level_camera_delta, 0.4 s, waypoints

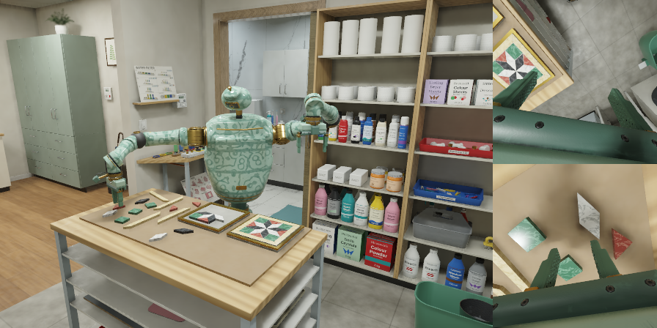R -622 601 1547, 1 100 0, -70 0 71, 48. L 297 337 1520, 0 100 0, 99 0 13, 110. Base. Camera 1555, 0 26 97, 100 0 0

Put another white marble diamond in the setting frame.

R457511501500514501500 L500500500500500501500 B500500500
